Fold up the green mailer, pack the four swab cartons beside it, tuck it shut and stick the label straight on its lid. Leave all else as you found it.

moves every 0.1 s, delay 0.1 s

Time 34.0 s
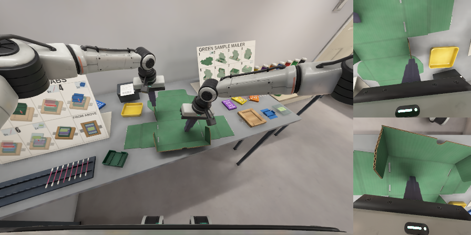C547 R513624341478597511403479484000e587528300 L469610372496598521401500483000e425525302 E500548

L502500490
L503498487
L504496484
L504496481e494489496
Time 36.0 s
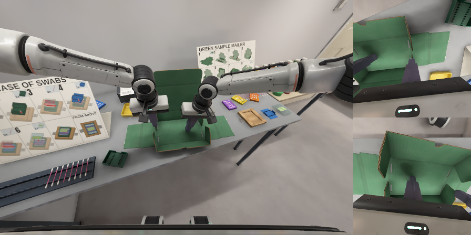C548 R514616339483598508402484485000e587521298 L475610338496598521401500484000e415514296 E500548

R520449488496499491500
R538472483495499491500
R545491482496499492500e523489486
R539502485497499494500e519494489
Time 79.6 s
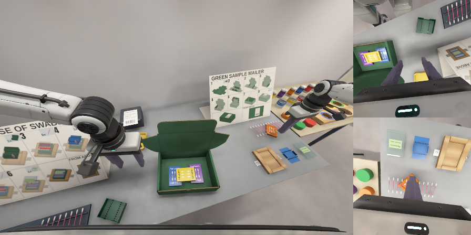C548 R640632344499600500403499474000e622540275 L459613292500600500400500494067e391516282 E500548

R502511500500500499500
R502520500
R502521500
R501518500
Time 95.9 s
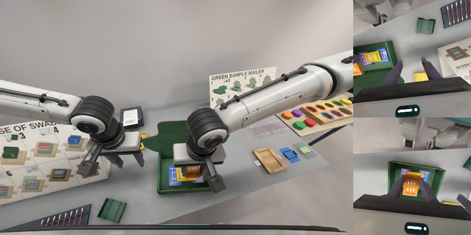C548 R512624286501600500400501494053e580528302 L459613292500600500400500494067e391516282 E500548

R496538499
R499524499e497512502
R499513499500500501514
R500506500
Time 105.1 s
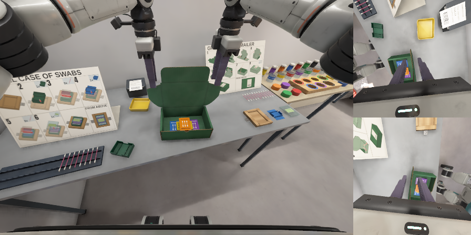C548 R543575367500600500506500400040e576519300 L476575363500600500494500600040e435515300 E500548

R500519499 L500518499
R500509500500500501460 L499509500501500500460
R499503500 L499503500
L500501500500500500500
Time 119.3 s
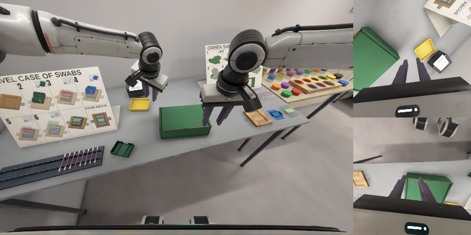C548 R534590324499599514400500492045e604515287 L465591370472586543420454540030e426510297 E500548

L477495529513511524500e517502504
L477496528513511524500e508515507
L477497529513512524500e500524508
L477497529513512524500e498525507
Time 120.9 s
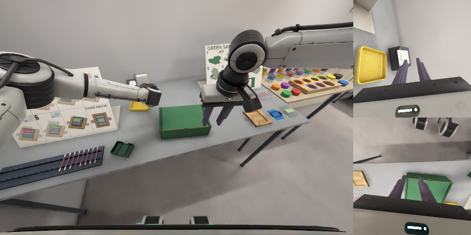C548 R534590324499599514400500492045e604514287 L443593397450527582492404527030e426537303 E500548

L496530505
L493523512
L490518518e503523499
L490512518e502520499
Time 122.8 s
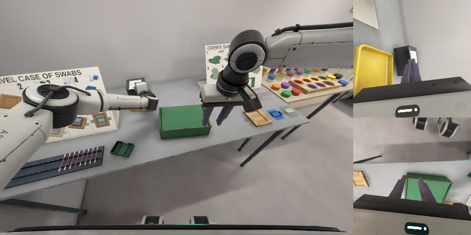C548 R534590324499599514400500492045e604514287 L438605406450526582493404526000e428548302 E500548

L500479499
L500470500
L500466500
L499467500e492478500
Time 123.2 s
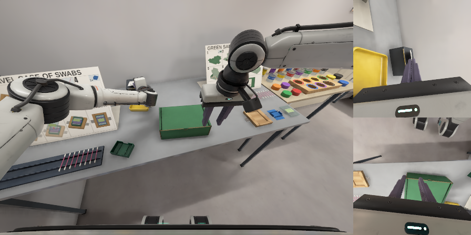C548 R534590324499599514400500492045e604514287 L438595406450527582492404527000e424541302 E500548

L500479500
hold
hold
hold
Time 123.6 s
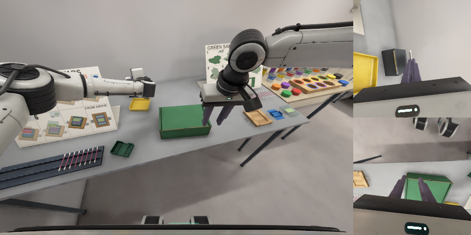C548 R534590324499599514400500492045e604514287 L438587405450527582492404527000e423537302 E500548

L500500500
hold
L500500488
L500500467
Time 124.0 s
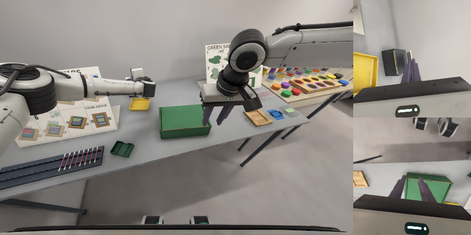C548 R534590324499599514400500492045e604514287 L438587405450527582492404527000e422537302 E500548

R500500500 L500500453e477488493
L500499448
L499500448
L499500448
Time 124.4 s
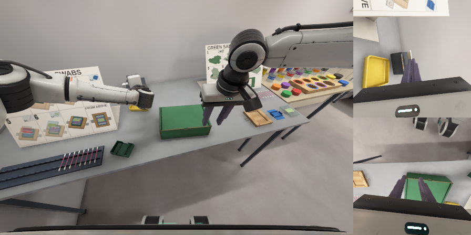C548 R534590324499599514400500492045e604514287 L438587382451527583492404527000e412533298 E500548

L499500454e489496495
L500500464
L500500478
L499501490
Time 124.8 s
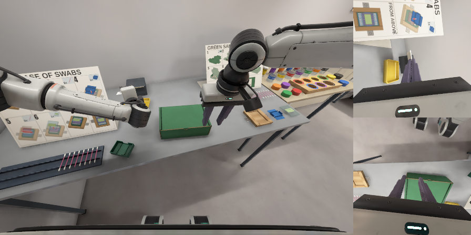C548 R534590324499599514400500492045e604514287 L438587366451527583492404527000e408532297 E500548

hold
hold
hold
B501500497
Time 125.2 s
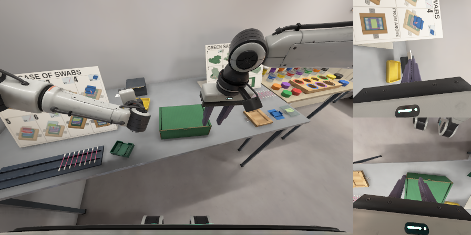C548 R534590324499599514400500492045e604514287 L438588365450527582492404527000e408532297 E500548

B502500487
B503500473
R501500500 L502499501 B504500459
R502500500500501500500 B505500447
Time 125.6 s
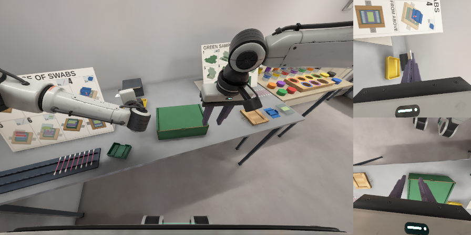C548 R534590324499599514400500492045e604514287 L438587366450527582492404527000e408532297 E500548

B506500438
L501500500 B506499431
B507499427
B507499427
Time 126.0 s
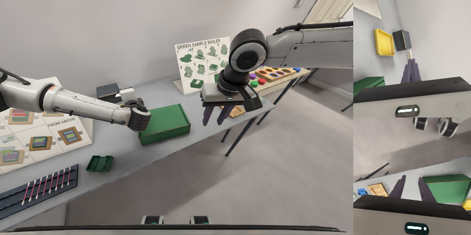C548 R534590324499599514400500493045e607514284 L438587366450527582492404527000e411532300 E500548

B506500430
L500500500 B506500435
B505500442
B505500453
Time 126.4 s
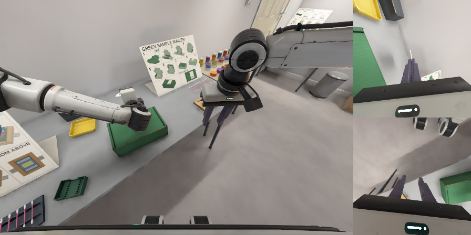C548 R534590324499599514400500493045e606514285 L438587366450527582492404527000e410532299 E500548

L499500500 B503500466
B502500479
R499500500 L499500499
R499500500 L499500499
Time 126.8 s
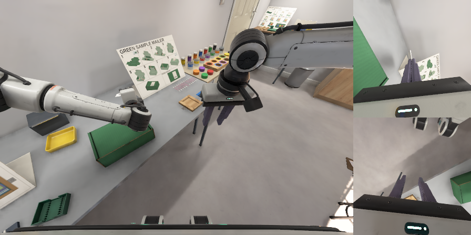C548 R534590324499599514400500493045e604514287 L438587366450527582492404527000e408532297 E500548

hold
L499500500
R500500500
hold
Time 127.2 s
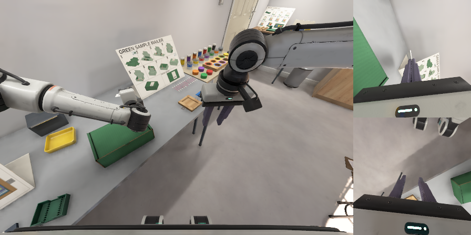C548 R534590324499599514400500493045e604514287 L438587366450527582492404527000e408532297 E500548

hold
R481500515500494506460 L504500478500494500500
R461500530500489512460 L509500457499487499500e524506510
R454501536499487514460 L513502449498485499500e548477514
R454500535500487515500 L512501449498485500500e566455512
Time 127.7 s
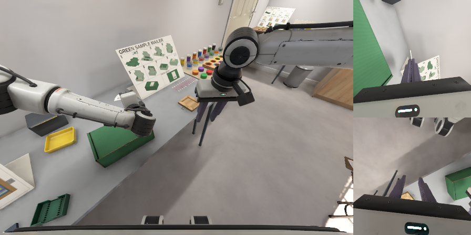C548 R523590332487598512402489483045e598519292 L441588354441529576488404527000e418529300 E500548

R452500533500487516500 L510498448499484500500e569456504
R449500529501487516476 L509501448499483500500e561471499
R446502524501486515500 L509512452499486500500e550492499
R445503518501486515500 L511522459499491500500e542507500
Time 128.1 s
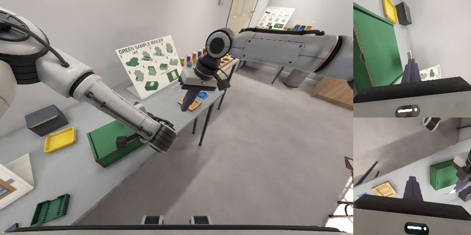C548 R502590345464593506412468464000e587528299 L445588332427529561483405524000e444517301 E500548

R443505511500487516500 L509527472e536511499
R442505505500488515500 L507525484e529511498
R441505501501491511500 L504522492e516512500
R441506498501495506500 L503519495499499499500e508513501
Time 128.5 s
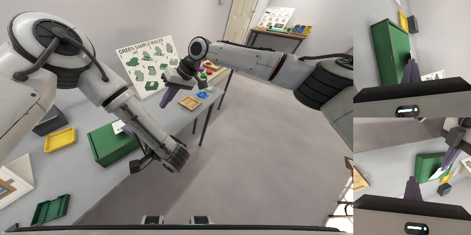C548 R477592349445583497429451449000e570538304 L449599322423529557482405524000e456522301 E500548

R440506498 L502511498
R443505498 L500504499
R454504497
R467504498
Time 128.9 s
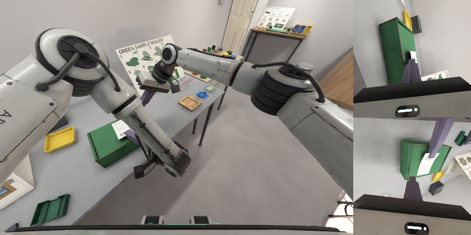C548 R453594348442581495432449447000e548540303 L449603321423530557481405524000e457525301 E500548

R482502500
hold
hold
hold
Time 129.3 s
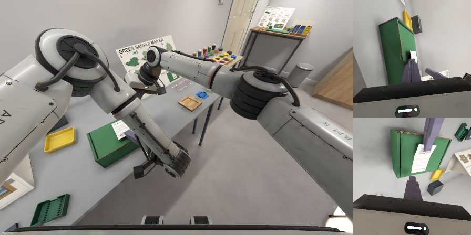C548 R446595348442581496432449447000e543540302 L449603321423530557481405524000e457525301 E500548

hold
hold
R500500499
hold
hold
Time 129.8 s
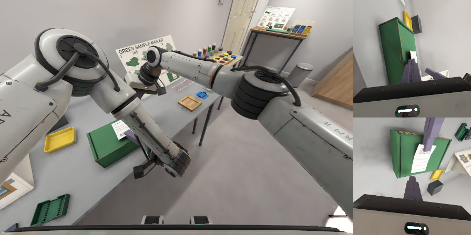C548 R446595348442581496432449447000e543540302 L449603321423530557481405524000e457524301 E500548

hold
R484501489500500501500e492498499
R469504479e484498496
R467513477 L500500500
R475521483
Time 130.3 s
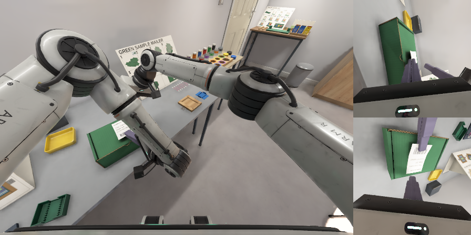C548 R437598341441581496433448447000e538541301 L449603321423530557481405524000e457525301 E500548

R486522491
R495518497
R500510500
L500500500500500500512
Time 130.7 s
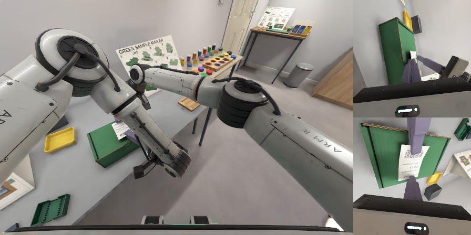C548 R433604339441581496433448447000e535545300 L449603321423530557481405524000e457525301 E500548

hold
hold
hold
hold
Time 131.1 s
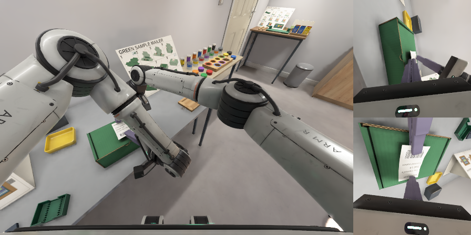C548 R433604339441580496433448447000e535545300 L449603321423530557481405524010e457525301 E500548

hold
L502502499
L508499494
L516496488
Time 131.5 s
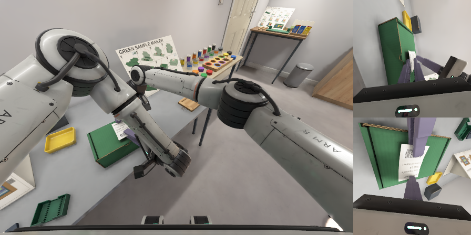C548 R433604339441580496433448447000e535545300 L449602321423529557481405524012e458525301 E500548

L519494486
R501504500 L515493486499500500538e512496496
R501495499 L498489486498500498500e502485496
R503487496 L480486484496500496500e490467495
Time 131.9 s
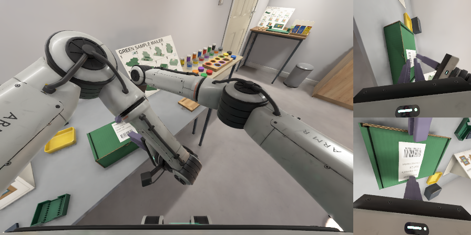C548 R433604339441580496433448447000e535544300 L456599315423531557481405525012e462522299 E500548

R511488485 L471485482494500495500e485457492
R520498475 L470485482493499496500e480460491
R516511482 L470485482494499496500e474465491
R506517493 L472486483494499496500e476466488
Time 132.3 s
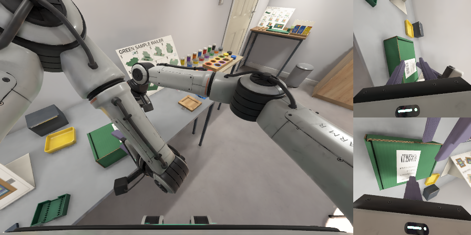C548 R438601331441581496433448447000e547542303 L444593307426541554474409533050e453505296 E500548

R500513498 L482491489496499497500e487476490
R500504499
R500495499
R502487497
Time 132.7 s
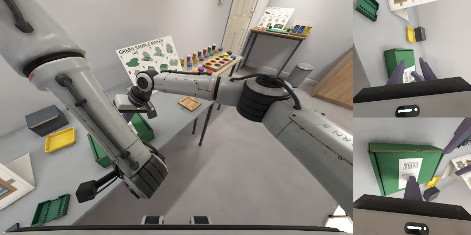C548 R439604331441581496433448447000e547543303 L438590303427546551471412537050e450499293 E500548

R511488486e518488503
R520499476e528489504 Le502500500
R515511482
R505517493
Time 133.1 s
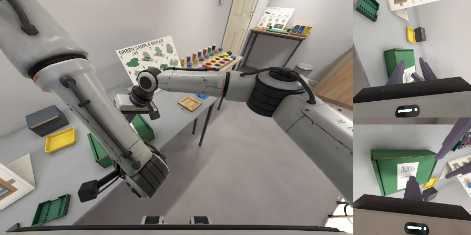C548 R444602324441581496433448447000e556540304 L438590303427545551471412537050e450499293 E500548

R499512499
hold
hold
hold
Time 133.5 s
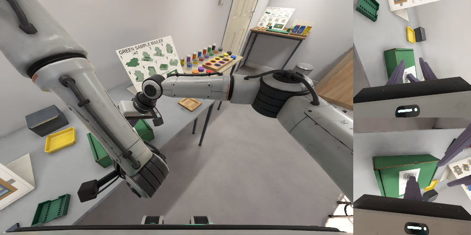C548 R445605324441580496433448447000e556541304 L438590303427545551471412537050e450499293 E500548

hold
R509485503 L499494502
R520466507500500499540 L498488503
R531460511500500500540e528480500 L498486502
R540469510500499500540e535484498 L498486502
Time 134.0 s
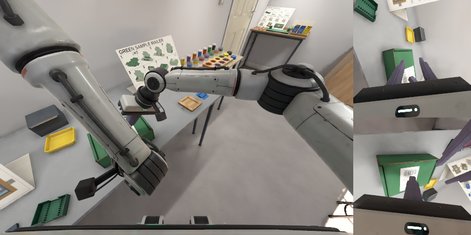C548 R451596325441581496433448447000e563535304 L438587304427546551471412537050e447496291 E500548

R546478511500500500540e539490496 L498486503
R549484511499500500540e542496493 L498486503
R551486511499499500532e540496491 L498486502
R549488511 L499487502
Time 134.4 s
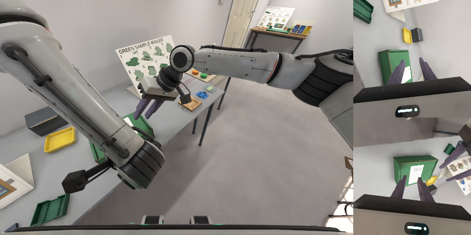C548 R471586330441581496433448447057e581532302 L437580305427546551471412537050e442490288 E500548

R539489509 L499489502
R528492506 L499492502
R515497503 L499496501
hold
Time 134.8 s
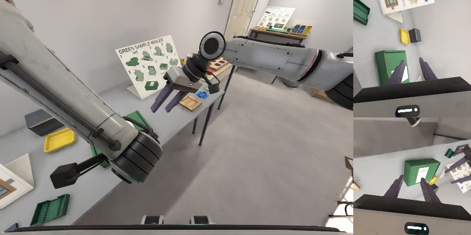C548 R486582334441581495433448447060e591532298 L436576306427546551471412537050e439488286 E500548

hold
hold
hold
hold
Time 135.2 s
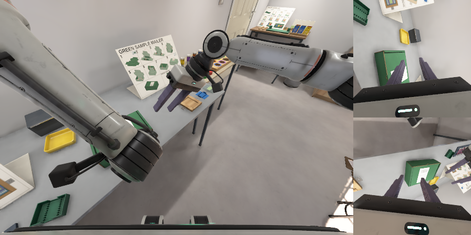C548 R487582334441581495433448447060e591532298 L436576306427546551471412537050e439488286 E500548

hold
hold
hold
hold
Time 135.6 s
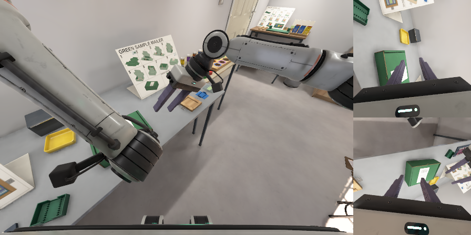C548 R487582334441581495433448447060e591532298 L436576306427546551471412537050e439488286 E500548

hold
hold
hold
hold
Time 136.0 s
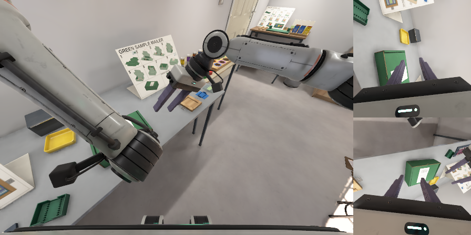C548 R487582334441581495433448447060e591532298 L436576306427546551471412537050e439488286 E500548

done
